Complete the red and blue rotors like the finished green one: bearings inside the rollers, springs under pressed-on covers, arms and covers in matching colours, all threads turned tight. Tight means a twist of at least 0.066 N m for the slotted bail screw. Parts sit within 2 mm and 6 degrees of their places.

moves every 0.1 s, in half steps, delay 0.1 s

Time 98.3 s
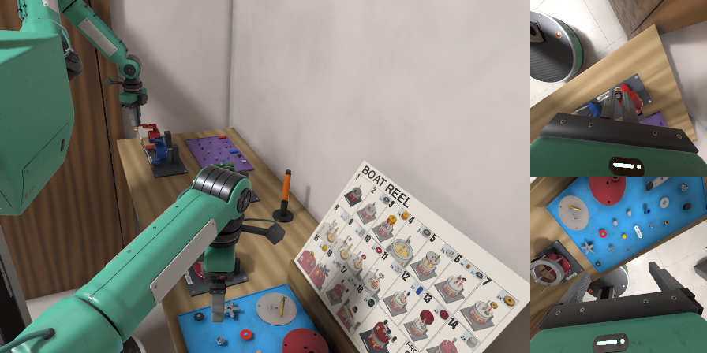C530 R490639376499600500506500400110e442596296 L390655591499600500540500592008e330530575

L497498499500616500500
L497498499500618500500
L497498499500616500500
L497498499500616500500e491512501
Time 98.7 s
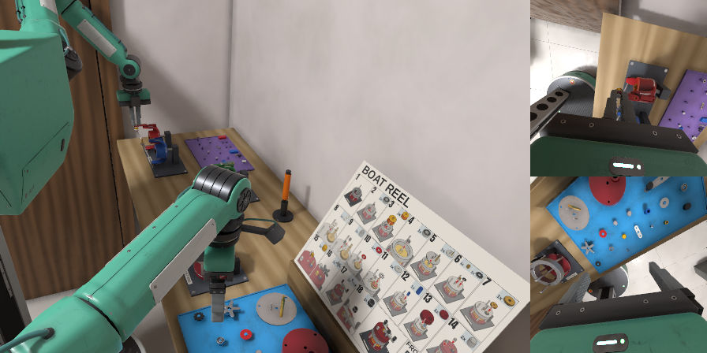C530 R490638376499600500506500400110e442596296 L390655591500600500594500533008e328532574

L497498499500618500500
L497498499500616500500
L497498499501616502500
L497498499501616502500e494510501
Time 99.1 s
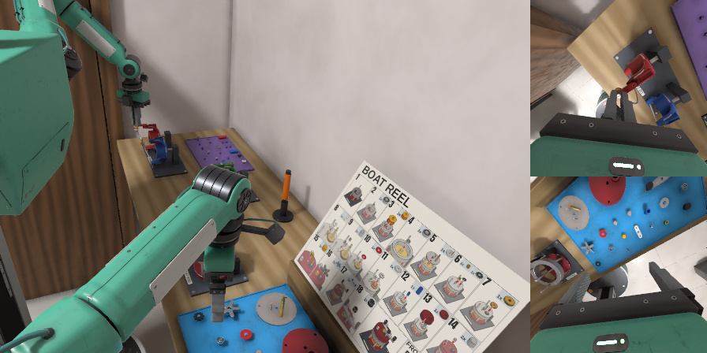C530 R490639376499600500506500400110e442596296 L390655591500600500588500452008e326534574

L497498499500616500500
L497498499500616500500
L496498500501618502500e494508501
L496498500501616502500
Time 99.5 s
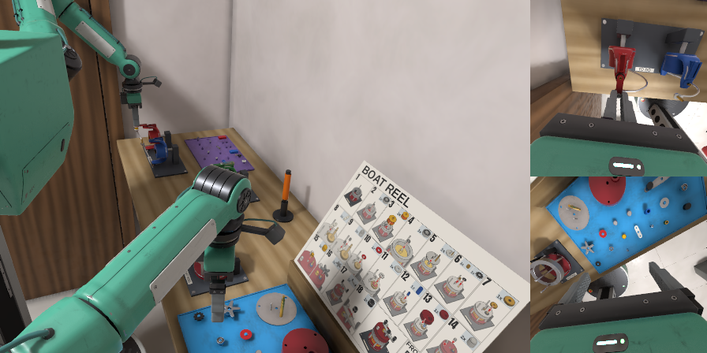C530 R490639376499600500506500400110e442596296 L390655591500600500534500406008e325535574

L496498500500614500500
L496498500500616500500
L496498500501616502500e494510501
L496498500501616502500
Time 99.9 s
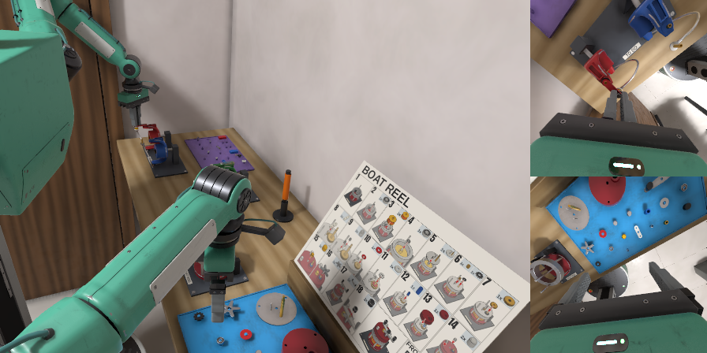C530 R490639376499600500506500400110e442596296 L390655591500600499444499417008e324536574

L496498500500614500500
L496498500500616500500
L496498500502616499500
L497498502502616499500e496506500
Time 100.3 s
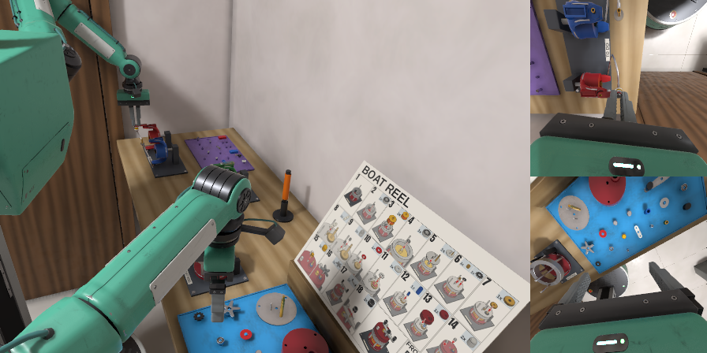C530 R490639376499600500506500400110e442596296 L390655591500600499401500486008e322538574

L497498502500616500500
L497498502501616502500
L498498501503616501500e496508500
L497498499502610499500
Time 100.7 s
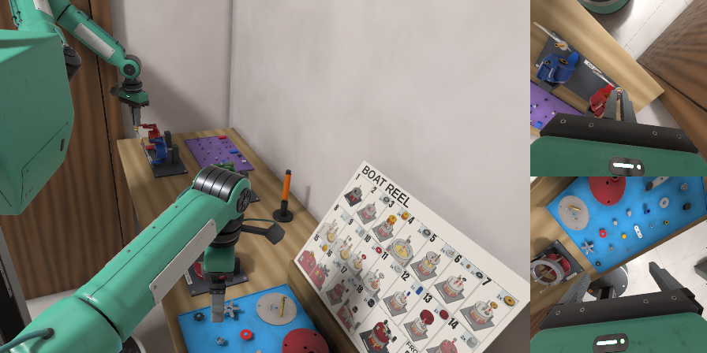C530 R490639376499600500506500400110e442596296 L390655591500600499417500555008e322538574

L497498499500572500500
hold
hold
L497498499500500500500
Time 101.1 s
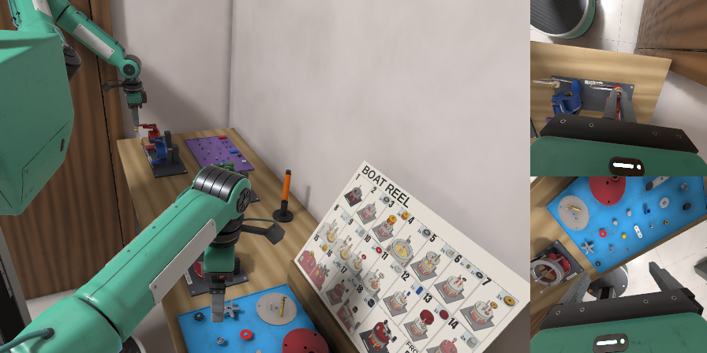C530 R490639376499600500506500400110e442596296 L390655591500600500465500594008e321539574

hold
hold
L497498499500454500510
L497498499500408500507
L498498501500384500500e505496501
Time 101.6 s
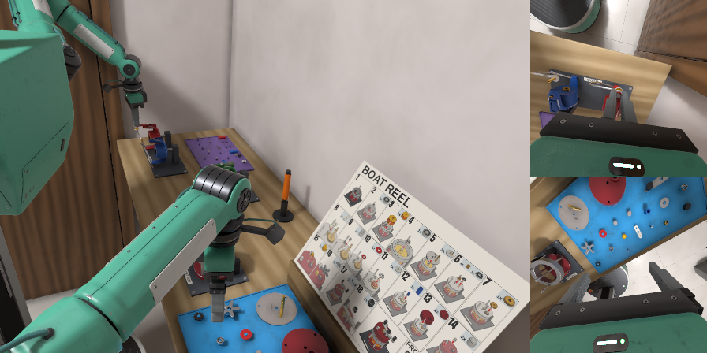C530 R490638376499600500506500400110e442596296 L390655591500600500446500584018e321539574

L499500498502384499500
L499498498502384499500e503500501
L499498498500382500500
L497498499500384500500
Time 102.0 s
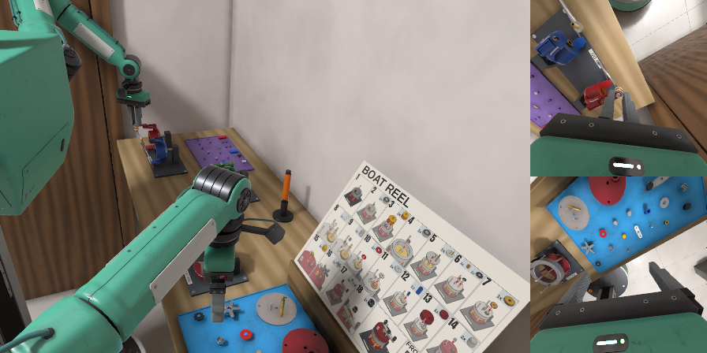C530 R490639376499600500506500400110e442596296 L390655591500600500401500516015e322538574

L499496498500392500500e505496501
L503484498500428500500
L513472499500466500500
L543472503500470500500
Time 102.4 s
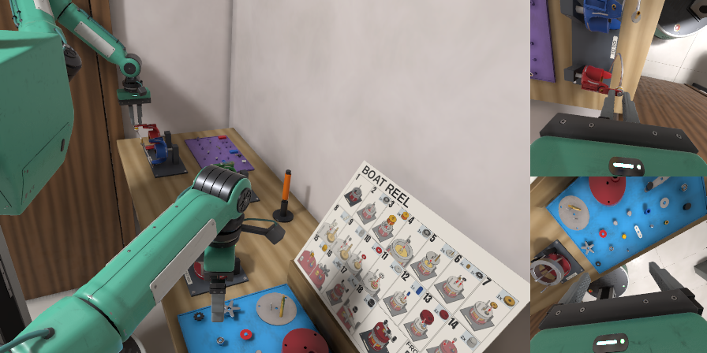C530 R490638376499600499506500400110e442596296 L391653591500600500411499455015e323537574

L574478508500456500500
L601490510500442500500
L608500511500438500500e565552552
L600514509499438498500
